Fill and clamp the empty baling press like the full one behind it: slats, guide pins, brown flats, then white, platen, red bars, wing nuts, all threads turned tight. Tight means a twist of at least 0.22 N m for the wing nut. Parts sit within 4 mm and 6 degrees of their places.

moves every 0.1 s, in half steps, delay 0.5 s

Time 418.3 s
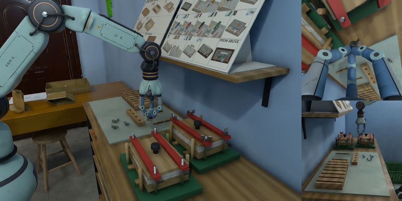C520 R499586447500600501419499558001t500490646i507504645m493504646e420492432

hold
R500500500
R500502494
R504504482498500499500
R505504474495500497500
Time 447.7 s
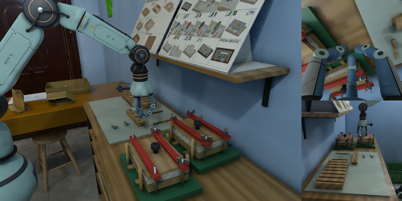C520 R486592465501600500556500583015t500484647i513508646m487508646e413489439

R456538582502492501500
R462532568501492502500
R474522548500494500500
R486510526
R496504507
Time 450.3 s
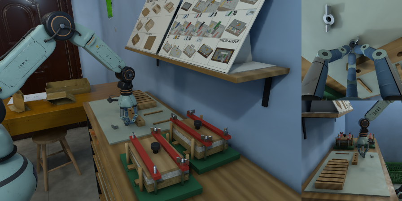C520 R467618500500600501562499578006t500487647i510506646m492505647e414500459

Rt500513493i486492490m515491490
Ri486492491m513491491
hold
hold
R501478498
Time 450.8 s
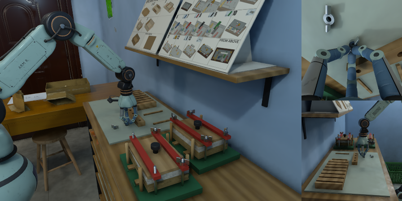C520 R467618500500600501562500578001t500488646i507504645m495504645e414500459

R503458489500494500500
R509452463500472500500
R514456434501452502500
R519458416501440502500
R519460410501434502500
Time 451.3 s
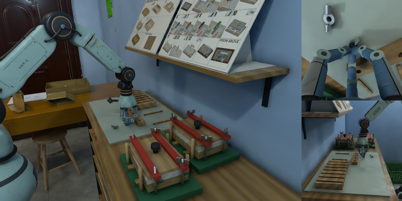C520 R467617500500600500562500578001t500489646i507504645m495504645e414500458

R519462408498434501500m512490491
R519462408498434501500
R519462410500434500500
R519462408500434500500
R519462408500434500500
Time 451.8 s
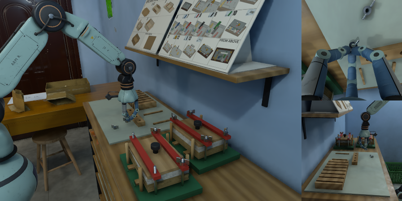C520 R471605482499600501523499597001t500489646i507504645m495504645e411491447

R518464410498434501500
R518464410498434501500
R519464414500438500500
R514470430499450498500
R510480452499464498500
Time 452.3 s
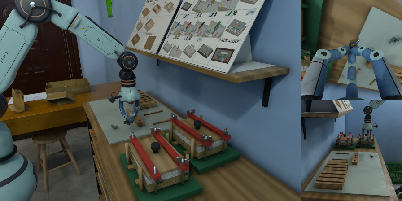C520 R476593454499600501456499590001t500489646i507504645m495503645e407484435

R506490476500478500500t501512494m512489491
R502498493
R500500500498500501500
hold
R500500500
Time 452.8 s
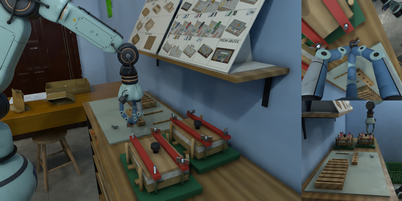C520 R480586436500600501422500562001t500489646i506504645m495503645e405481428

R501500498
R503502489
R505506480501500502500
R506506478501500504500
R507506480
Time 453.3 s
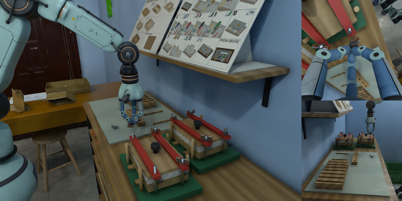C520 R480586435500600500420500560001t500488646i506504645m495503645e405481427

R505508488
R501510498
R500510500t501512493m511488491
R500510500
R500510500
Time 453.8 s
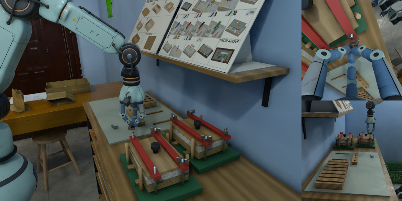C520 R481587431498600501420498560001t500488646i506504645m495503645e407482426

R500510500
hold
Rt501512494i488492492m511490492
hold
hold
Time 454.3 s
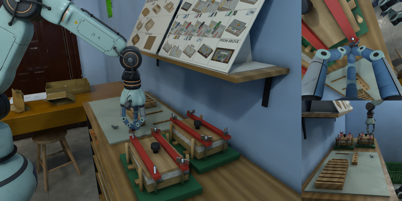C520 R482590430498600500420498560001t500488646i506503645m494502645e408483426

R500510500t501521488i479486483m521485483
R500520500t501520488i479487483
Rt500507496i493495495m507495495
R500504500t500498500i501501500m499501500
Rt500496500i503502500m497502500
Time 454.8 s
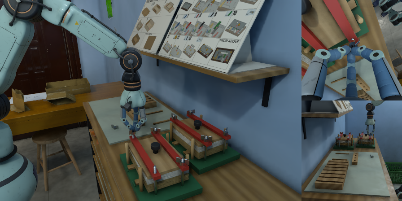C520 R482590430498600500420498560001t500488646i506503645m494502645e409483426

Rt500495500i505503500m495503500
Rt500483500i517509502m483510501
R500500500i522512502m481511501
Rt500489500i517509501m485509501
Rt500497500i507504500
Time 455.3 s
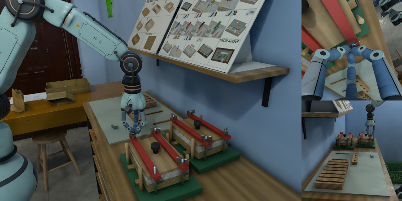C520 R482593430498600500420498560005t500485646i507504645m493503646e410484426

Ri501501500
R498500499
R481500491499500498500
R464502483499500496500
R457502485
